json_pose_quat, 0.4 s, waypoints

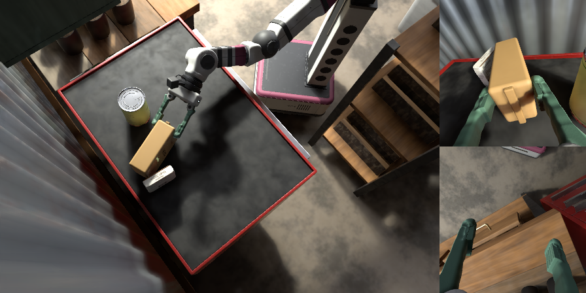R 542 29 35, 0 0 -100, 0 100 0, 100. L 522 744 74, 37 86 -36, 92 -40 0, 53. Camera 372 1112 1030, 0 -33 -95, -99 -11 4
{"right": {"position": [0.542, 0.029, 0.035], "rotation": [0.000, 0.000, -1.000, 0.000], "gripper": 0.100}, "left": {"position": [0.522, 0.744, 0.074], "rotation": [0.311, -0.690, -0.450, -0.473], "gripper": 0.053}}

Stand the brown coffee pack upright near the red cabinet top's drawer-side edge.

{"right": {"position": [0.541, 0.029, 0.035]}, "left": {"position": [0.481, 0.769, 0.074], "rotation": [0.332, -0.669, -0.494, -0.446], "gripper": 0.044}}
